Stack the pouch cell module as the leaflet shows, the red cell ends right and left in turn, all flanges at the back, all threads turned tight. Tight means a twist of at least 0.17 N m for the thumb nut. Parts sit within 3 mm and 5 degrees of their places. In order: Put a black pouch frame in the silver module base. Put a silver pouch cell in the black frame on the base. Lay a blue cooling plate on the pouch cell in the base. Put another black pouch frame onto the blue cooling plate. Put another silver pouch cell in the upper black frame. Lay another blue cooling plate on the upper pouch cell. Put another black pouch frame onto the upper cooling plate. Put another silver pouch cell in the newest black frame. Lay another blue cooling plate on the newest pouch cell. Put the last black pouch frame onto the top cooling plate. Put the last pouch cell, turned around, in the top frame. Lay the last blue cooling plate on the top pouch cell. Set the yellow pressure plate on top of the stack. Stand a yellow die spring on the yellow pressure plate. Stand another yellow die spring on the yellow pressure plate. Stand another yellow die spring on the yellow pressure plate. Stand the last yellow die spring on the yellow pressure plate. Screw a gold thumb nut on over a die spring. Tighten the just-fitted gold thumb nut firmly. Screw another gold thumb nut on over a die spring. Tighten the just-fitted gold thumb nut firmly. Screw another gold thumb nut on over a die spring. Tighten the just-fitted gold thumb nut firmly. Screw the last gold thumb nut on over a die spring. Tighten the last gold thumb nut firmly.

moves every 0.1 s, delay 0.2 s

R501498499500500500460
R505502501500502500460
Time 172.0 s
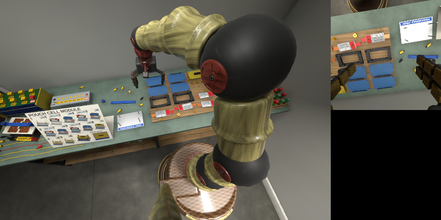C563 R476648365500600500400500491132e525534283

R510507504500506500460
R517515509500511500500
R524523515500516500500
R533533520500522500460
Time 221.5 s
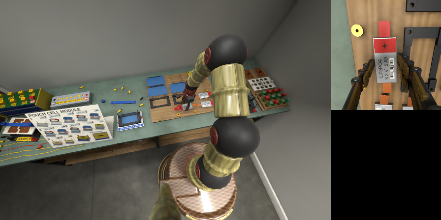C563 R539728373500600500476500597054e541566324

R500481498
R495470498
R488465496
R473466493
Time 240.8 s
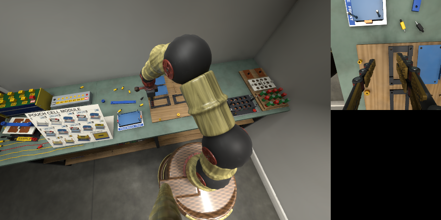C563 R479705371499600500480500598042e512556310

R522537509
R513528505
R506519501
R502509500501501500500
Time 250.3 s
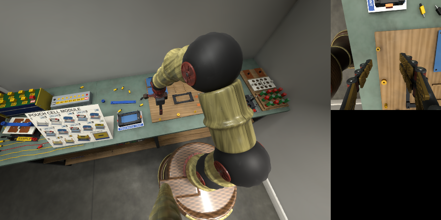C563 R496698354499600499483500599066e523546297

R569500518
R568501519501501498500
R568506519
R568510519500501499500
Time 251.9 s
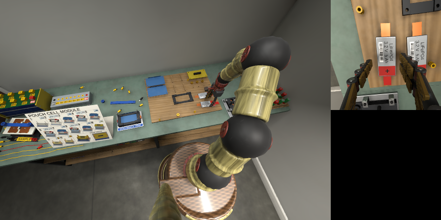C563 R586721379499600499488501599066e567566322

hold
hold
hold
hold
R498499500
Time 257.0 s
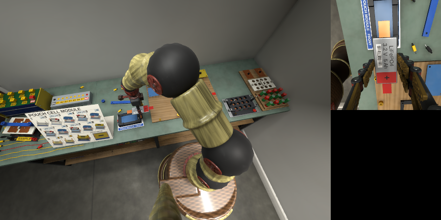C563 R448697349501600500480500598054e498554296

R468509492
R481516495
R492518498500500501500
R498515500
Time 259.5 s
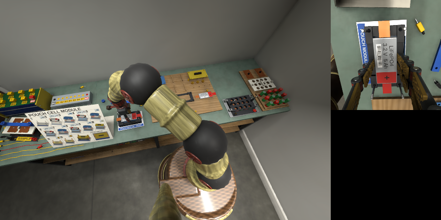C563 R430719345500600500479500598054e483569302

hold
R501500500
R501503500
R501504499
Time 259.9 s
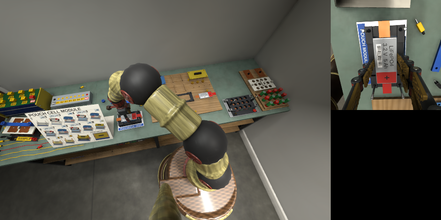C563 R429719345500600500479500598054e483570302

R501504499
R501503499
R502503499
hold
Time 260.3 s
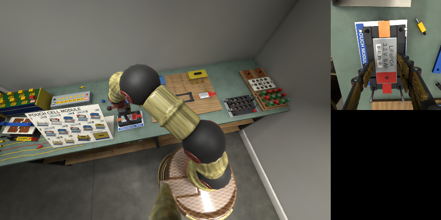C563 R429721346500600500479500598054e482571303

hold
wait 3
R501498499
hold
hold
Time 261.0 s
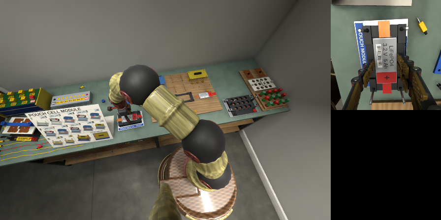C563 R430722345500600500479500598054e482572303

R501498499500500500510
R501498499500500500507
hold
hold
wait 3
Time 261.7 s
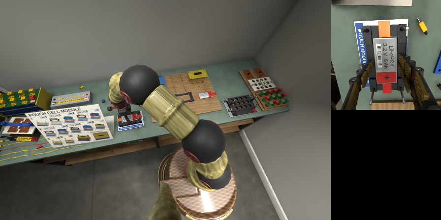C563 R430722346500600500479500598061e482572303

hold
R501490499
R501480499
R501467500
R502460500500500500539
R503455506
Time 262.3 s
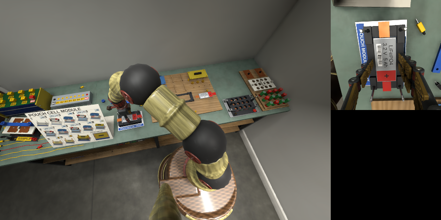C563 R430717345500600500479500598061e484567301

R507459513
R515472527
R521485540
R527494552
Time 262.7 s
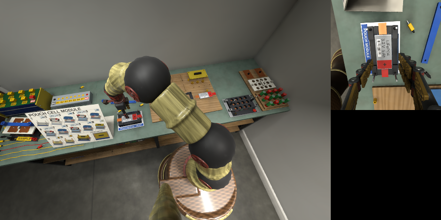C563 R431701350500600500479500598064e491560300

R530497558
R532498561
R533498561501501500500
R533498561
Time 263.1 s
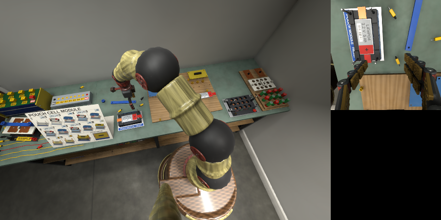C563 R442699372500600499479501598096e496563311

R532498561
R532501562
R532504562
R531512560
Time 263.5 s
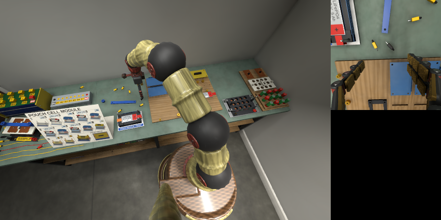C563 R455699397499600499480501598100e502571325

R530519557
R528528552
R525533548
R520533539
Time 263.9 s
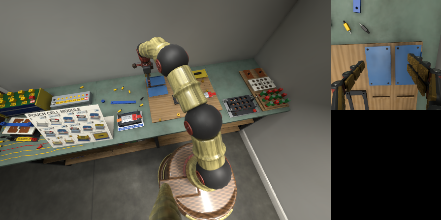C563 R468705422500600499480501598100e506587340

R516528530
R509521517
R505515506
R501507500
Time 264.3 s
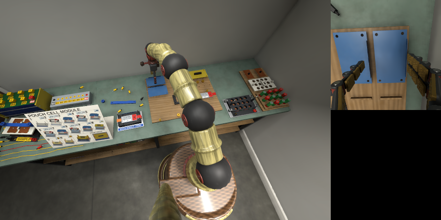C564 R476718437500600499480501598100e509604348

hold
R500499499
hold
R501500499
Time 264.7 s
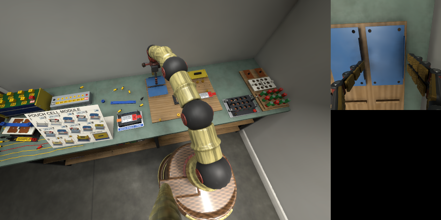C563 R476722439500600500480500598100e509605349

R501505499
R501512499
R501515499
R501513499
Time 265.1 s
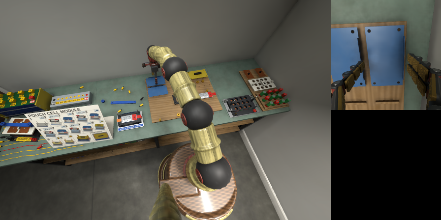C563 R476724439500600500480500598100e508608350

R501506499
R501501498
hold
R501498498500500500488
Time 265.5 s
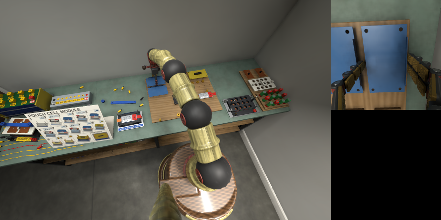C564 R476729439500600500480500598100e508610350

hold
hold
hold
hold
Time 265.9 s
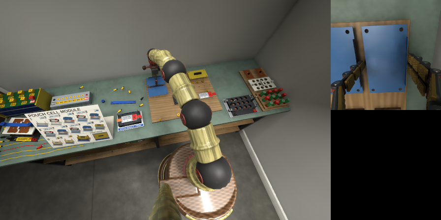C563 R476729439500600500480500598100e508611351

hold
hold
hold
hold
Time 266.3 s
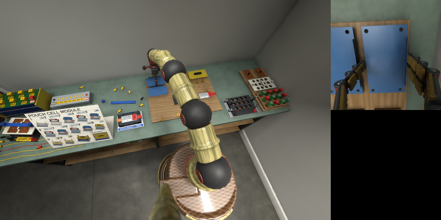C564 R476729439500600500480500598094e508611350

R501498499501500500490
hold
hold
hold
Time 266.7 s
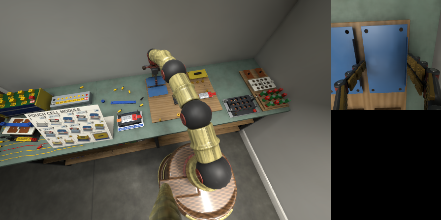C563 R476729439500600500480500598094e508610350

hold
hold
R501490499
R501481498
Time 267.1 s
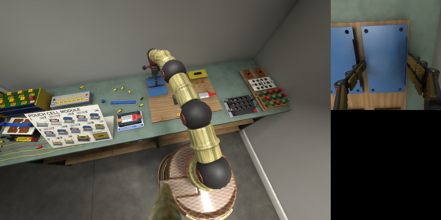C563 R476729439500600500480500598093e508610350

R500468496
R498460491
R493454483
R488454473499500500500
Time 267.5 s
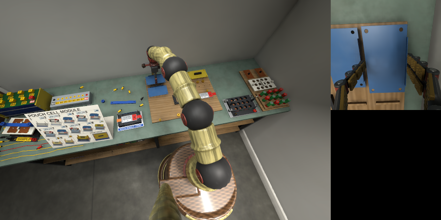C564 R476718437500600501480499598093e508601347

R482461460
R476470450
R473482443
R471490440
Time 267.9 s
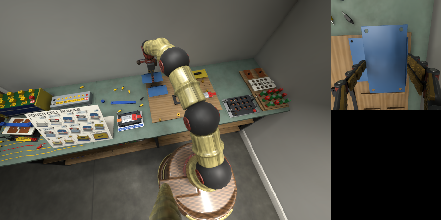C563 R468703423500600501480499598093e506583337

R470496438
R470497438
R471498438
R471498438
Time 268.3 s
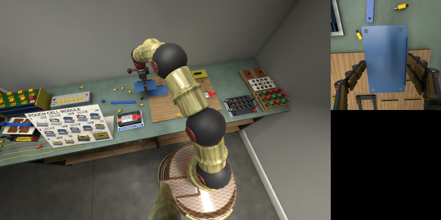C563 R456701398500600501480499598093e500571323

R471498438
R470498438499499500500
R470498439
R471498441
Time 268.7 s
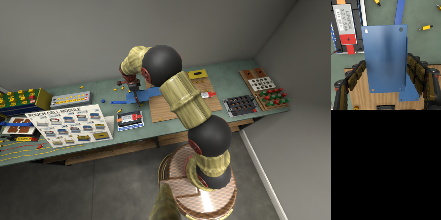C563 R443701373500600501480499598093e495564310

R475499446
R479502454
R485507467
R491513480
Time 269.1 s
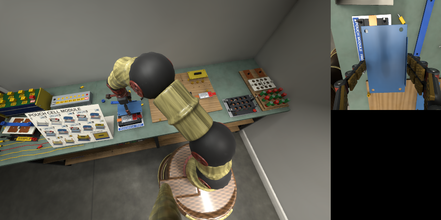C563 R432701351501600501479499598093e490561300

R496516490
R499515497
R501508499
hold
